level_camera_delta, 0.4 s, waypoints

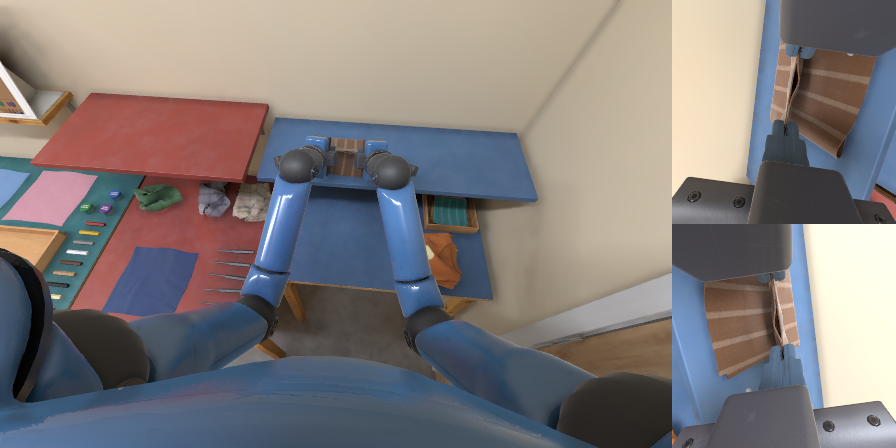R 76 566 567, -17 55 81, 3 -82 57, 3. L -18 565 577, 27 56 79, -8 83 -56, 3. Base. Camera 1755, 0 86 52, 100 0 0

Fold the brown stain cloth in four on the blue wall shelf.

R498515479500500500498 L498516478500500500501 B501500500
